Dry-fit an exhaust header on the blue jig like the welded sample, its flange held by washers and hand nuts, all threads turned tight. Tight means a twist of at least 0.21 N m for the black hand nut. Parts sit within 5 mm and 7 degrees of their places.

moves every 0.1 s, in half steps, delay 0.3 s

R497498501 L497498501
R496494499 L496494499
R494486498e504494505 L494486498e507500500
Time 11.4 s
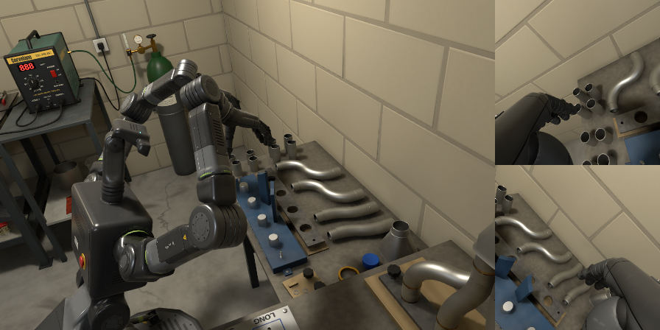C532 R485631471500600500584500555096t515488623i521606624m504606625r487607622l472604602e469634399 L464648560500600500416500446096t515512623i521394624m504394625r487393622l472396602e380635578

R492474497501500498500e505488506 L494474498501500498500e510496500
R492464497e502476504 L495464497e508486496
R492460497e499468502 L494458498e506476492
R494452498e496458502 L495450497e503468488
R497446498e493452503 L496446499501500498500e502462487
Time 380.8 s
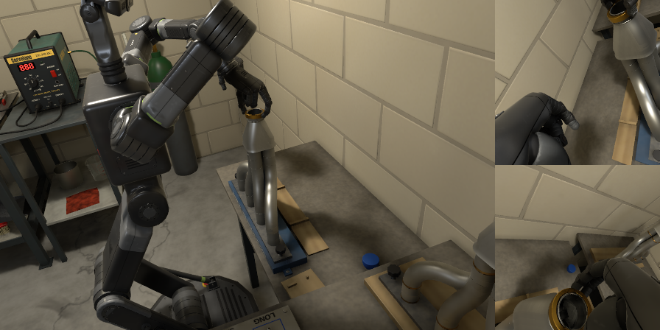C532 R493621506499600499589501454053t516513624i524581626m506580625r490543556l478542551e486548446 L474624571497600499412498548036t515488624i515419625m506456574r490460566l479461559e393579631

R499504497
hold
hold
hold
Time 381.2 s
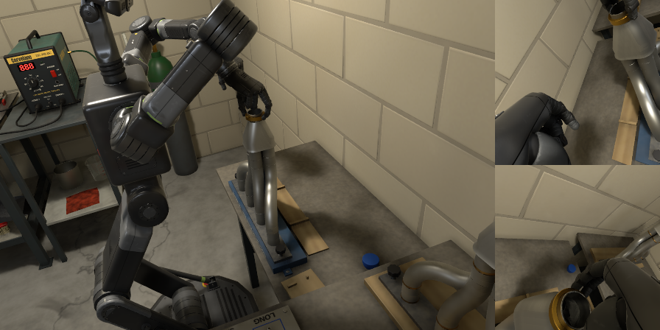C532 R493623507500600499589500454053t516513624i524581626m506580626r490543556l478542551e487548447 L474624571497600499412498548036t515488624i515419625m506456574r490460566l479461559e393579631

hold
hold
R501498496
hold
R501500496
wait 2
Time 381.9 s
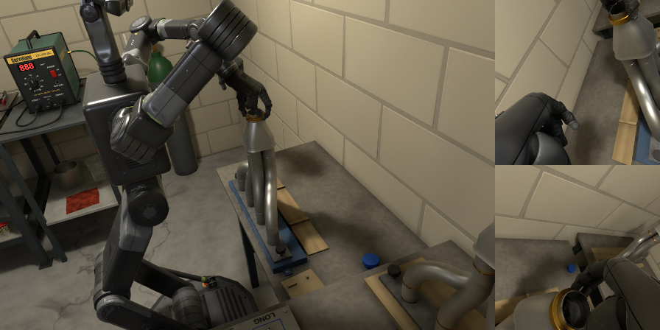C532 R493623506499600499589500454053t516513624i524581626m506580626r490543556l478542551e487548447 L474624571497600499412498548036t515488624i515419625m506456574r490460566l479461559e393579631

hold
Rt500511499i499495500m500494499
R499498497t500499500i500499500m500499500
Ri500501500m500501500
Rt500499500i500502500m500502500
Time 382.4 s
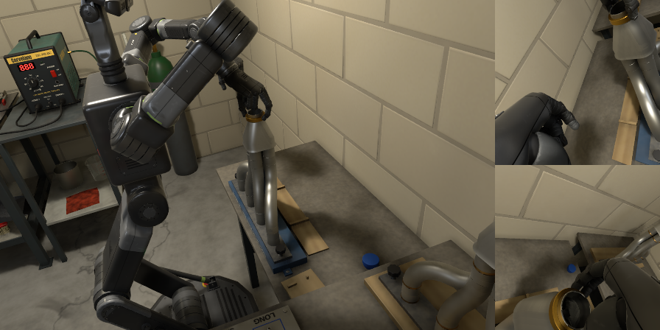C532 R493623506500600499589500454053t516513624i524581626m506580626r490543556l478542551e487548447 L474624571497600499412498548036t515488624i515419625m506456574r490460566l479461559e393579631

Rt500499500i500503500m500503500
Rt500498500i500503500m500503500
Rt500492500i500508500m500508500r500498504l500498503
Ri500506500l500499503
Rt499495500r500498507l501498506
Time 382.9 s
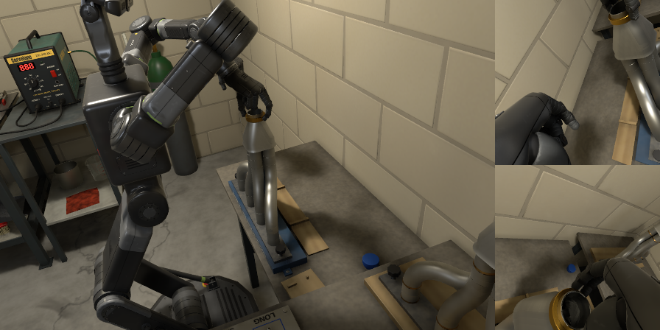C532 R493623506499600499589500454059t516510624i524584626m506584626r490543556l478542551e487548447 L474624571497600499412498548036t515488624i515419625m506456574r490460566l479461559e393579631

Rr500500504l501499503
Rr500500504
Rr500500502l500500502
R499490497r500500502
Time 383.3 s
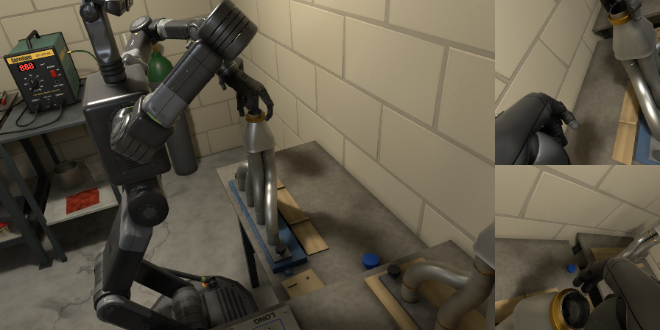C532 R493623506499600499589500454072t515503625i524590626m506590626r490541562l478540556e487548447 L474624571497600499412498548036t515488624i515419625m506456574r490460566l479461559e393579631

R499478497r500500502
R499460497l500500502
R502446497r500499501e480478484
R517446485t500501500i500501500r500499501l501499502
R541462465t500506500i500498500m500497499r500499500l501499500
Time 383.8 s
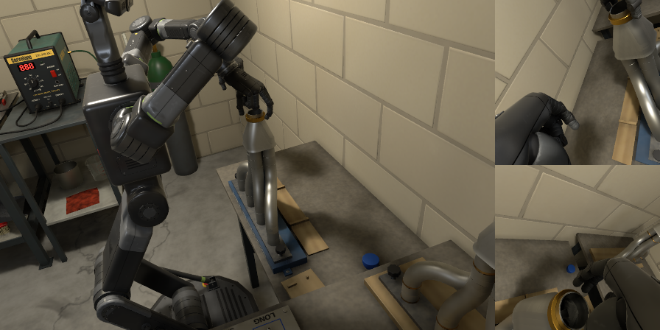C532 R493620506499600499589500454072t515503625i524590626m506590626r490541565l478540558e486547445 L474624571497600499412498548036t515488624i515419625m506456574r490460566l479461559e393579631

R563490444t500502500i500499500m500498500l501500500
R575518433502498501500t500503500m500498500
R579540430502496501500t500511500i499494500m500494500r500501498l500500498
R577552434502496501500t500501500i499500500m500499500r500500501l500500501
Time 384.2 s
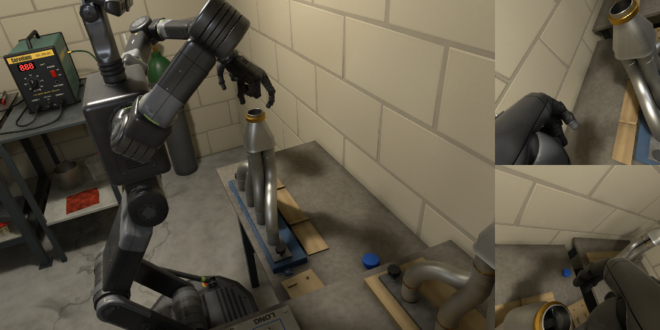C532 R498611503500600499589500454068t515506625i524590626m506589625r490540566l479539559e485546436 L474624571497600499412498548036t515488624i515419625m506456574r490460566l479461559e393579631

R574558434502496501500t500508500i500496500m500495499r500500499l500500499e512548433
R568562435502496501500t500495500i501501500m500502500r500500501l500500501e508546438
R566564436502496501500
R563568439t500494500i500501500r500500501
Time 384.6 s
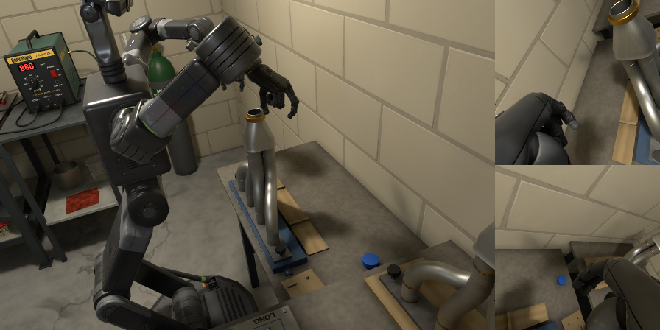C532 R513620489498600500590502456060t515511625i523587626m506585625r490540565l479539559e488556422 L474624571497600499412498548036t515488624i515419625m506456574r490460566l479461559e393579631

R563570439502498501500
R562572441
R561574442501498498500
R557576445e505562465
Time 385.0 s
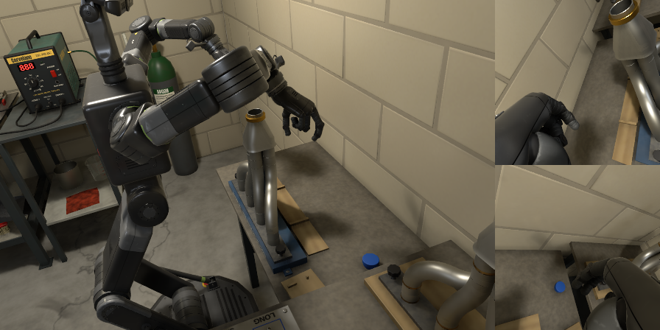C532 R527633477496600501591504458064t515508625i524587626m506587625r490540566l479539559e490566411 L474624571497600499412498548036t515488624i515419625m506456574r490460566l479461559e393579631

R556578443e504562469
R554580445e503566471
R552582446e503564478
R551584447501502498500e502558482
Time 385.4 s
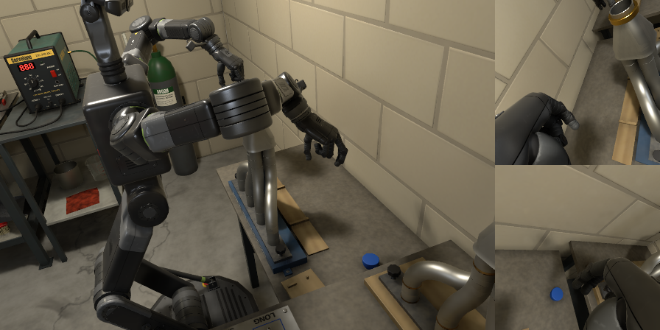C532 R539648466496600501591504459065t515507625i524587626m506587625r490540566l479539559e491578404 L474624571497600499412498548036t515488624i515419625m506456574r490460566l479461559e393579631

R548584451499502497500
R544586453499502497500
R542590456499504497500e507554500
R539594457499504497500e508560506 Le500500500
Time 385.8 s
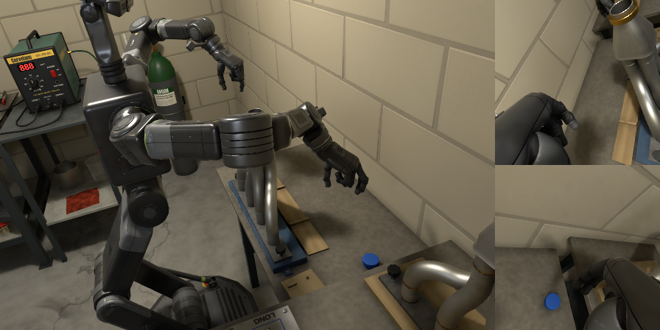C532 R550665455496600501591504459065t515507625i524587626m506587625r490540566l479539559e491589400 L474624570497600499412498548036t515488624i515419625m506456574r490460566l479461559e393579631

R535592459498504496500
R531590465499504494500
R524586475
R517576482499504497500
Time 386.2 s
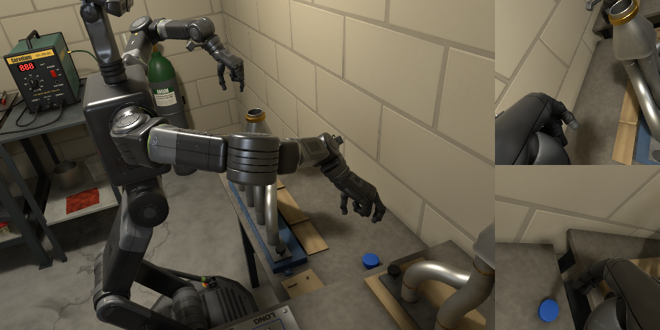C532 R558684446497600501590503457065t515507625i524587626m506587625r490540566l479539559e493600402 L474624571497600499412498548036t515488624i515419625m506456574r490460566l479461559e393579631

R510562490
R505548493499502497500
R499532497
hold
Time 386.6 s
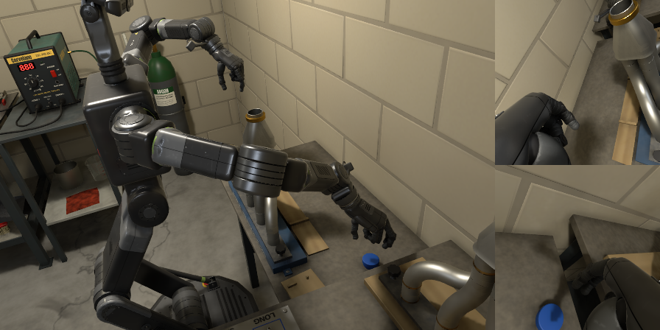C532 R563701441499600500589501455065t515507625i524587626m506587625r490540566l479539559e496608406 L474624570497600499412498548036t515488624i515419625m506456574r490460566l479461559e393579631

hold
hold
R498498499
hold
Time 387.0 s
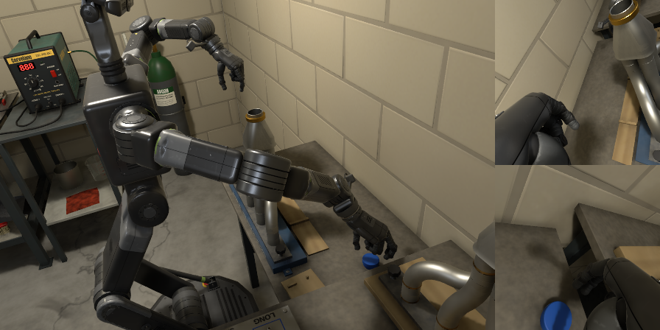C532 R564707441500600500589500454065t515507625i524587626m506587625r490540566l479539559e496611408 L474624570497600499412498548036t515488624i515419625m506456574r490460566l479461559e393579631

R498506499
R498518499
R497530501t500504500i500496500m500495500
R497536501
R497534501m500495500
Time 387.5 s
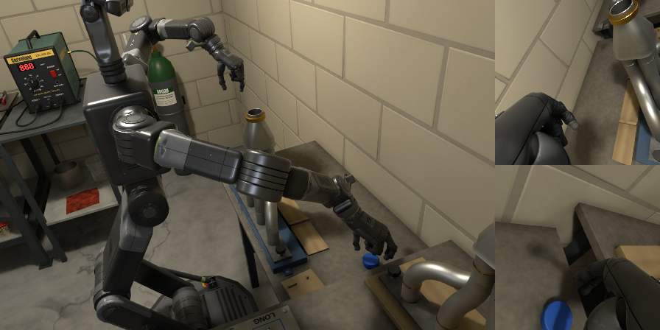C532 R564708440500600500589500454065t515507625i524587626m506587625r490540566l479539559e496612408 L474624570497600499412498548036t515488624i515419625m506456574r490460566l479461559e393579631

R499528502t500504500i500496500m500495500
R497518501i500495500m500495500
R497508501t500504500m500495500
Rt500504500i500495500m500495500
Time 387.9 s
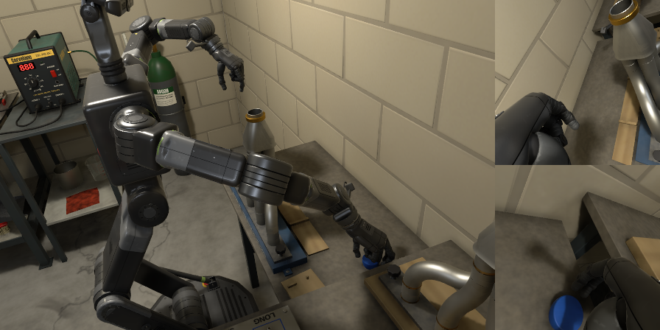C532 R563716441500600500589500454056t515511625i524582626m506581625r490540566l479539559e497616411 L474624571497600499412498548036t515488624i515419625m506456574r490460566l479461559e393579631

Rt500504500i500495500m500495500
Rt500504500i500494500m500495500
Rt500504500i500494500m500495500
Rt500500499i500499500m500498500
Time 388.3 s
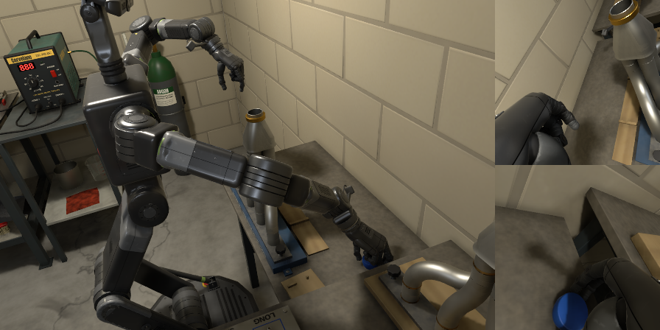C532 R563717441500600500589500454045t515516625i524576626m506575626r490540566l479539559e497617411 L474624571497600499412498548036t515488624i515419625m506456574r490460566l479461559e393579631

Rt501514498i499494499m500494498r500500499l500500499
Rt502529493i499487497m499489496r500500497l500500497
Rt503539488i498481495m499483493l501500497
Rt503536488r500500497
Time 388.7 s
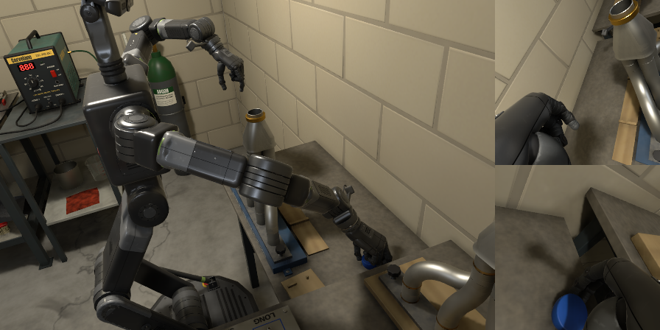C532 R563717441500600500589500454041t515516624i524573626m506572626r490540566l479539559e497617411 L474624571497600499412498548036t515488624i515419625m506456574r490460566l479461559e393579631

Rt504537488i498479494m500481493r500500497l501501498
R498490499l501501498
R500476500r500500497l500500498
R499458502t504537487i497479494r500500497l500500498
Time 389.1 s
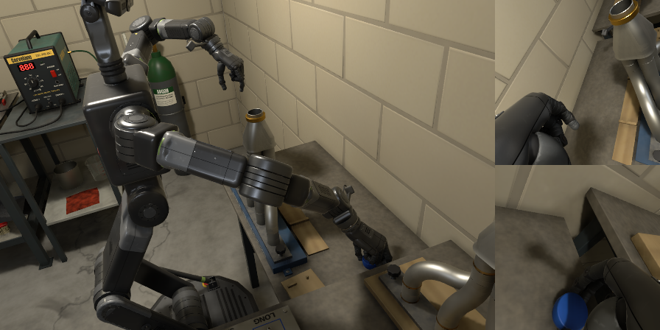C532 R563717441500600500589500454038t515519624i524573626m506571625r490540562l479539556e497617411 L474624571497600499412498548036t515488624i515419625m506456574r490460566l479461559e393579631

R495444504502498501500e498462482
R492428509501496503500r500501497l500501498
R486414517501494503500
R480402525501492503500
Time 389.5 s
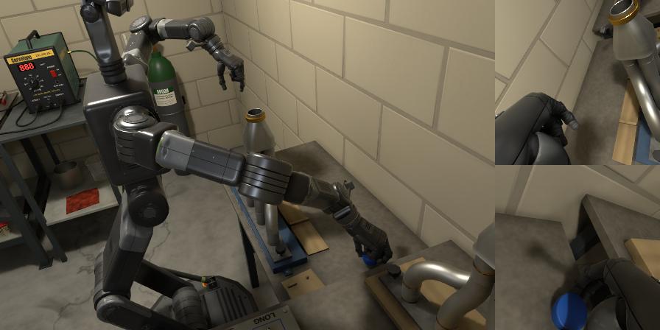C532 R563710441500600500589500454038t515519624i525572626m506571625r490540559l479540553e496613409 L474624570497600499412498548036t515488624i515419625m506456574r490460566l479461559e393579631

R477396530502492504500r499501499l500501499
R472392534502492504500
R467394538501494506500
R463396540499494504500r500502499
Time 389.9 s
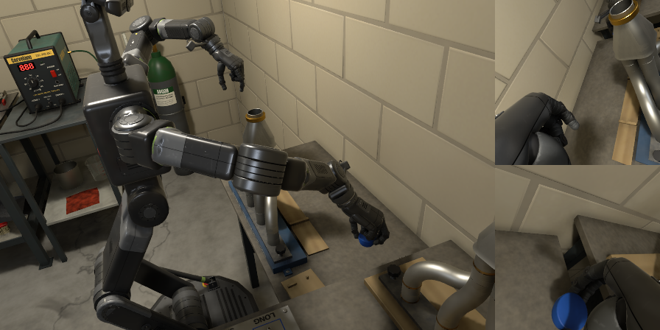C532 R560692446498600501591502459038t515519624i525572626m506571625r490541557l479541552e494603403 L474624570497600499412498548036t515488624i515419625m506456574r490460566l479461559e393579631

R461400543501496503500e492452494
R457402546501496503500
R456402547501496503500
R452404549
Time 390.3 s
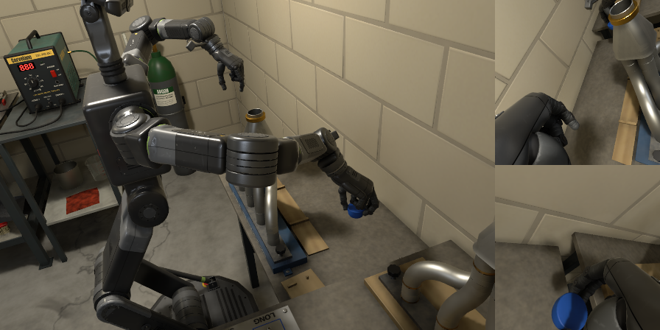C532 R553672453496600501593505463038t515519624i525572626m506571625r490543556l478542551e492594400 L474624570497600499412498548036t515488624i515419625m506456574r490460566l479461559e393579631

R451408551
R447410553
R444414554
R441416554e504452529
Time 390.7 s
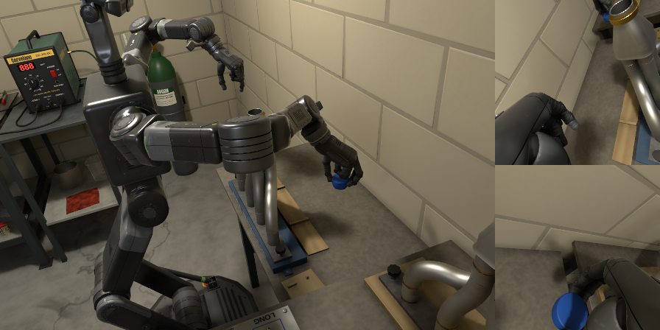C532 R544653463495600501593505464038t515519624i525572626m506571625r490543556l478542551e491585400 L474624570497600499412498548036t515488624i515419625m506456574r490460566l479461559e393579631

R439418558e505448535
R436420558500502500500e505448542
R433426559500504500500e506450548
R431430559501504498500t505537487
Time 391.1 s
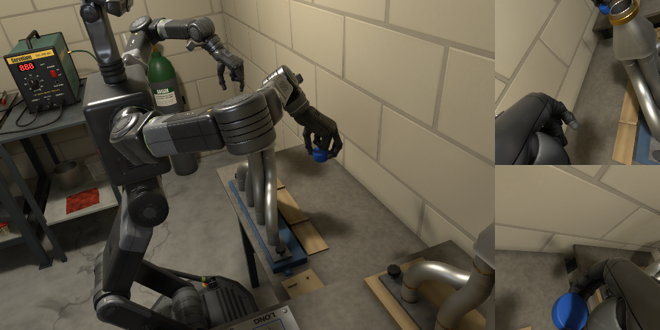C532 R532636474495600501593505464038t515519624i525572626m506571625r490543556l478542551e491576406 L474624571497600500412498548036t515488624i515419625m506456574r490460566l479461559e393579631

R428432562499504497500
R426438563498506499500e499442569
R422442565498506499500e484424576
R423448563499506497500e469414578
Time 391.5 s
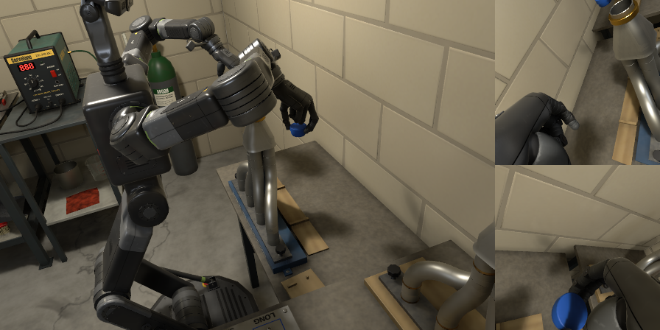C532 R519622486497600501592504462038t516519624i525572626m506571625r490543556l478542551e492566416 L474624571497600499412498548036t515488624i515419625m506456574r490460566l479461559e393579631

R425458560499506497500e461420578 L498498499
R432470553499506497500e469442571
R441482544500506500500e480464561
R454496532500504500500
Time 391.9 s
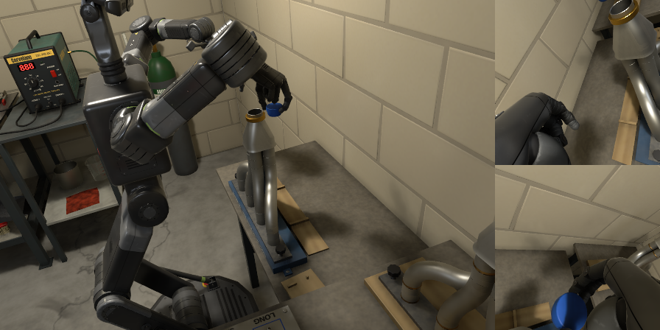C532 R503612499499600500591501457038t516519624i525572626m506570625r490543556l478542551e487551432 L474624571497600499412498548036t515488624i515419625m506456574r490460566l479461559e393579631

R469510520500504500500
R483512510
R493506503
hold
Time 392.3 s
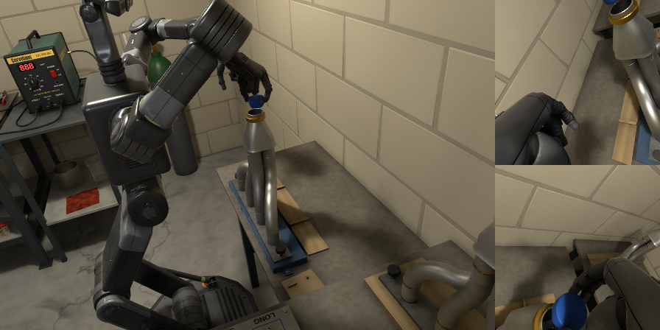C532 R494611506500600500589500454038t516519624i525572626m506570625r490543556l478542551e485546442 L474624571497600499412498548036t515488624i515419625m506456574r490460566l479461559e393579631

R499500497
hold
hold
R499502497
R499506494
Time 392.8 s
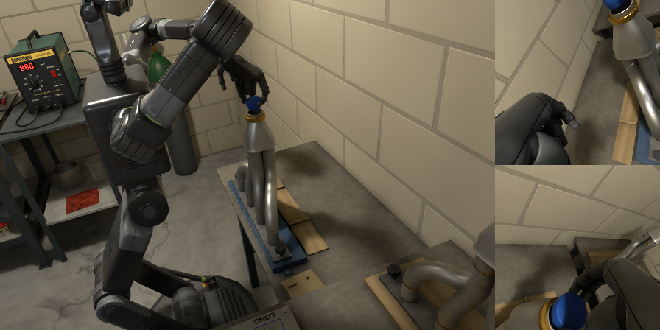C532 R493612507500600500589500454038t516519624i525572626m506570625r490543556l478542551e485546443 L474624571497600499412498548036t515488624i515419625m506456574r490460566l479461559e393579631

R500508493
R501508491503500499500
R500506493
R499508494
R499508497
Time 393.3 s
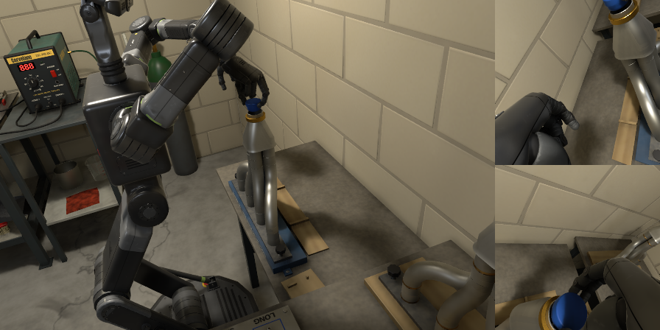C532 R493613506500600500589500454038t516519624i525572626m506570625r490543556l478542551e485546443 L474624571497600499412498548036t515488624i515419625m506456574r490460566l479461559e393579631

R499508497
R499508497
R501508496
R499506497
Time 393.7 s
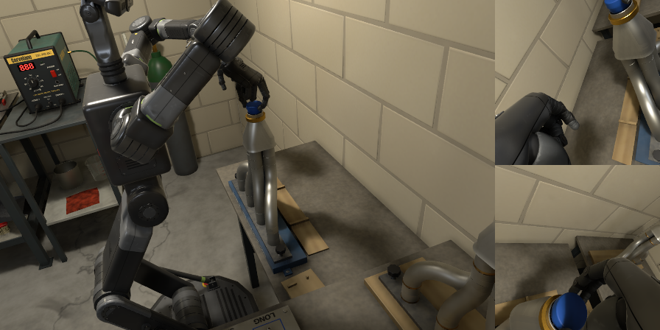C532 R493615506500600501589501454038t516519624i525572626m506570625r490543556l478542551e486547443 L474624571497600499412498548036t515488624i515419625m506456574r490460566l479461559e393579631

hold
hold
hold
R499502497
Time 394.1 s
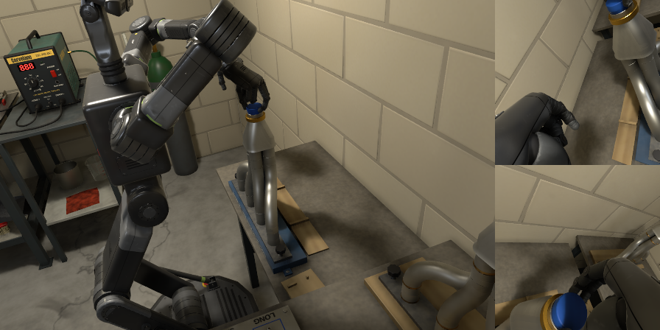C532 R493617506500600501589501454038t516519624i525573626m506570625r490543556l478542551e486547443 L474624571497600499412498548036t515488624i515419625m506456574r490460566l479461559e393579631

R499506497
R499512497
R499514497t503537488i496478494m499483494
R499514497
R499516497
R499520497
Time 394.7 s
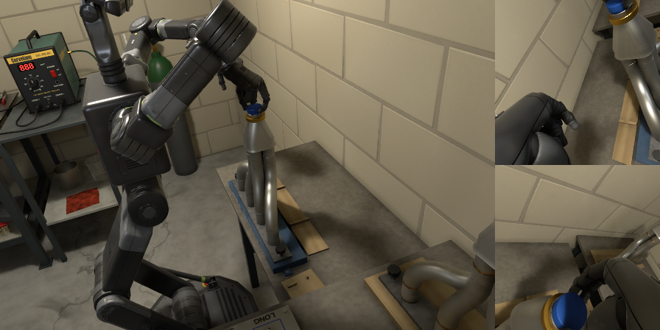C532 R493618506500600501589500454038t516519624i525572626m506570625r490543556l478542551e487548443 L474624571497600499412498548036t515488624i515419625m506456574r490460566l479461559e393579631

R499524497
R499528497t503538487i499480494m500483494
R499532497
R498534496
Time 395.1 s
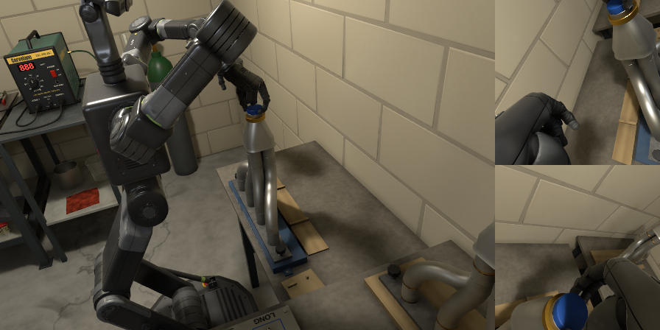C532 R493618506501600501589499454038t516518624i523572626m505570624r490543556l478542551e487548444 L474624571497600499412498548036t515488624i515419625m506456574r490460566l479461559e393579631

R498538496
R504500498500500500500
hold
R504502501
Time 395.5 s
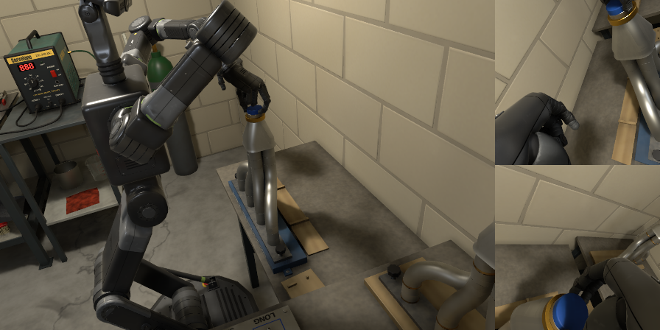C532 R493619506502600501589499454038t516517624i524571625m506569622r490543556l478542551e487548444 L474624571498600499412498548036t515488624i515419625m506456574r490460566l479461559e393579631

hold
hold
hold
hold
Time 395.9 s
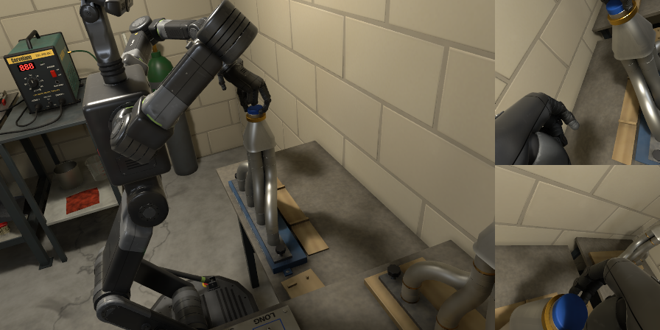C532 R494618506503600501589498454038t516517624i524571625m506569623r490543556l478542551e487548444 L474624571497600499412498548036t515488624i515419625m506456574r490460566l479461559e393579631

R501500498
hold
R499498497
hold
R498498496
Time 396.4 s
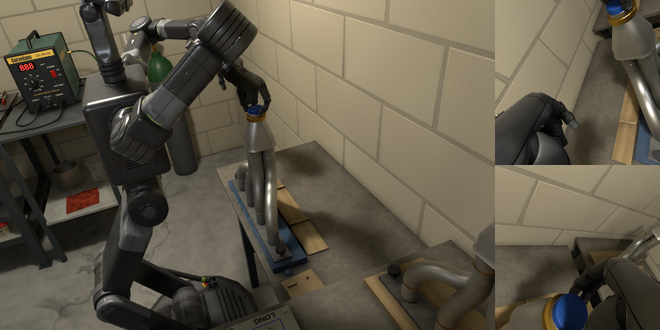C532 R494618506502600501589498454038t516517624i524571625m506569623r490543556l478542551e487548444 L474624571497600499412498548036t515488624i515419625m506456574r490460566l479461559e393579631

R496498495
R495498494
R496498492t502530492i498486497m500488496
R497498493t501511499i499495499m500496499
Rt500499500i500501500m500501500
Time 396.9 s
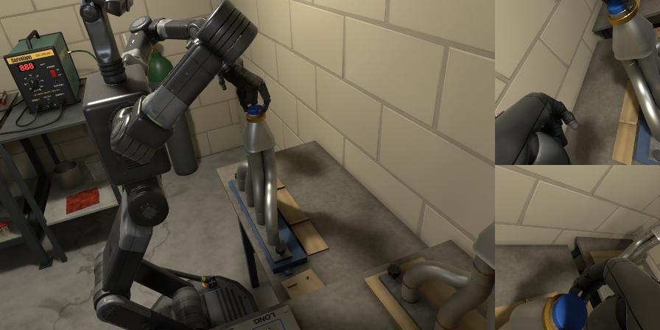C532 R493618506502600501589498454038t516517624i524571625m506569624r490543556l478542551e487548444 L474624571497600499412498548036t515488624i515419625m506456574r490460566l479461559e393579631

Rt500499500i500501500
Rt500499500i500502500m500502500
Rt500498500i500502500m500502500
Rt500495499i500505500m500506500r500499501l500499501
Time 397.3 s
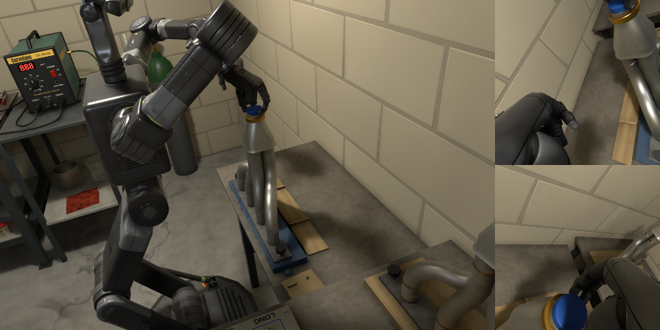C532 R493618505502600501589498454042t516515625i524573625m506570624r490543556l478542551e487548443 L474624571497600499412498548036t515488624i515419625m506456574r490460566l479461559e393579631

Rt500492500i500511500m500512501r500499502l500499504
Rt500495500i500509500r500498506l500499503
R499498497t499498500i500505500r500499504l501499505
Rt499501500r500497504l501499504
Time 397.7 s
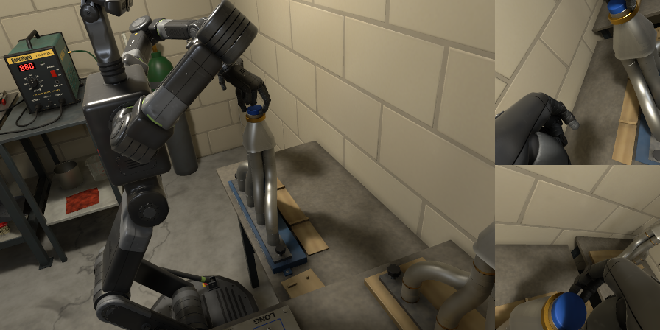C532 R493618505502600501589499454052t516511624i524579625m506577624r490542557l478541552e487548443 L474624571497600499412498548036t515488624i515419625m506456574r490460566l479461559e393579631

Rr500498503l501499504
Rt500501500r500499503
hold
R499496497r500500502l500500501
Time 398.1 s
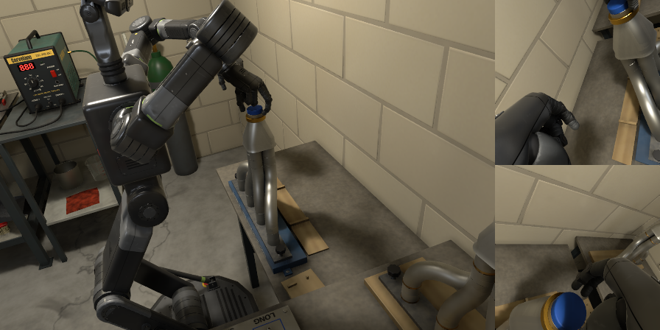C532 R493618505502600501589499454060t515509624i524584625m506583625r490539562l479539558e487548443 L474624571497600499412498548036t515488624i515419625m506456574r490460566l479461559e393579631

R499488497r500501502
R499476497
R498462496
R498452496e475472488
R499444497e460460487
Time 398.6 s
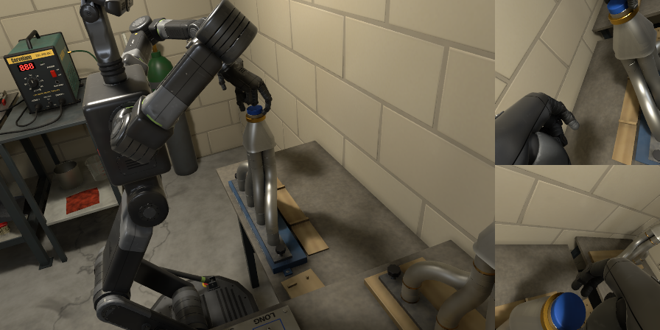C532 R493617505502600501589499454059t515509624i524584625m506583625r490540565l479539559e486547443 L474624571497600499412498548036t515488624i515419625m506456574r490460566l479461559e393579631

R499442497e463464487
R499448497e476478489
R499456497
R502474497
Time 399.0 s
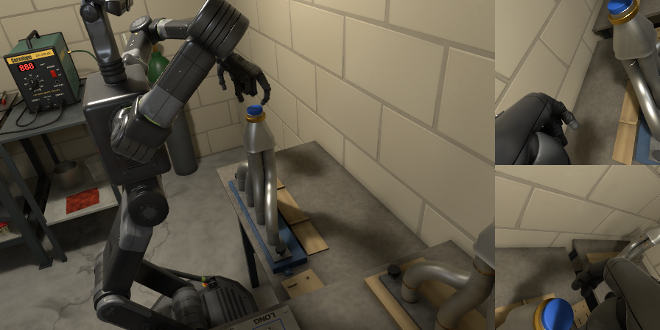C532 R493607505502600501589499454059t515509624i524584625m506583625r490540566l479539560e480541440 L474624571497600499412498548036t515488624i515419625m506456574r490460566l479461559e393579631

hold
hold
hold
Ri500501500
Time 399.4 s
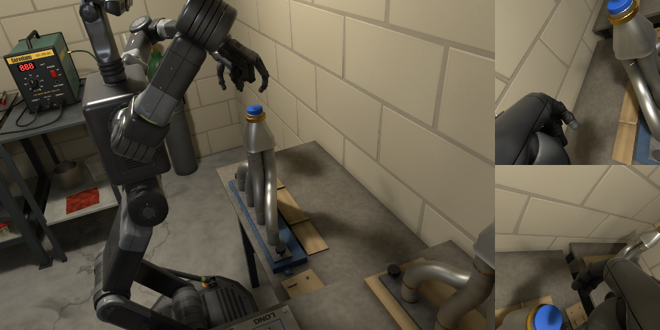C532 R493600505502600501589499454059t515509624i524584625m506583625r490540566l479539560e478540439 L474624571497600499412498548036t515488624i515419625m506456574r490460566l479461559e393579631

Rt516506501i500510499m500505501r500500501
Rt543530494i501528494m500522502r499500517l500499506
Rt554554478i502545483m500544495r496527548l497508530
Rt538571460i502546475m499559479r492578547l487542544
Rt502569454i501528482m498546477r493598517l481574526
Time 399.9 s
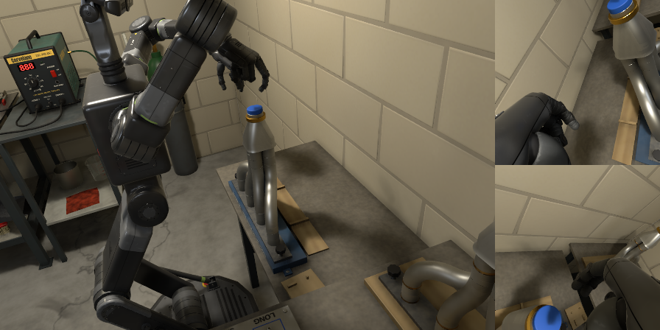C532 R493600505502600501589499454061t523512625i524589625m506586626r490540567l479539560e478540439 L474624571497600499412498548036t515488624i515419625m506456574r490460566l479461559e393579631

Rt486545469r496576488l483573498
Rt491519486i500505495m499505495l493540487
Rt497502499i497493507m500495505r500510491l500511492
Rt497485510i491464523m499458520r501480512l501497502
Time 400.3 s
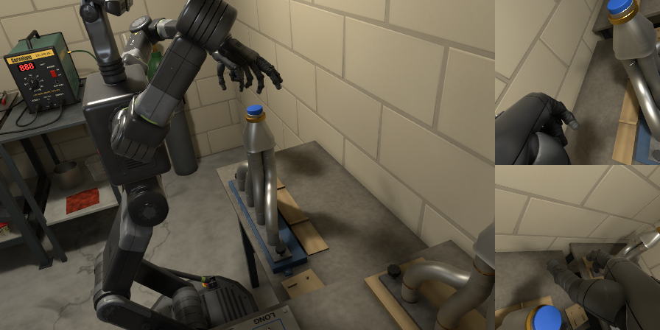C532 R493600505502600501589499454038t570590583i526638602m505648607r482623615l463593604e478540439 L474624571497600499412498548036t515488624i515419625m506456574r490460566l479461559e393579631

Rt487472514i491429527m500411505r504430514l506462513
Rt474460508i495421515m502404468r507404481l514429494
Rt467458496i500440501m503438450r506425453l516431467
Rt474469492i500472496m502479462r504468452l506459460
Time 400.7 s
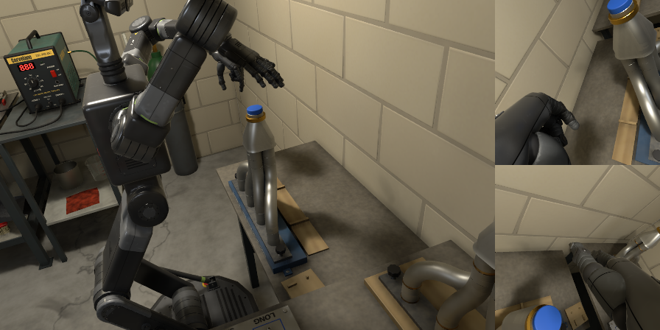C532 R493600505502600501589499454015t559593583i520620617m504626621r483629611l461614594e478540439 L474624571497600499412498548036t515488624i515419625m506456574r490460566l479461559e393579631

Rt485483495r501495476l504490474
Rt495495497i500499500r500500492l504500492
R499500497t498498499i500498500m500500499r500500497l502501495
R498506499499500494500t499499499l501501496
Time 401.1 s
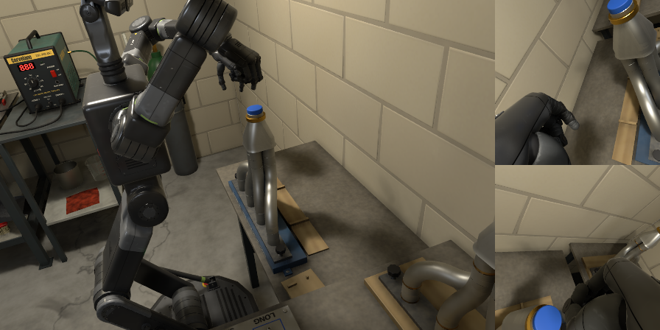C532 R493600505502600501589499454000t526547583i517550625m506544576r490540571l476538567e478540439 L474624571497600499412498548036t515488624i515419625m506456574r490460566l479461559e393579631

R496512499496500488500t498499498
R494520501495500479500
R494526501493500476500i500499500
R494530501493500471500
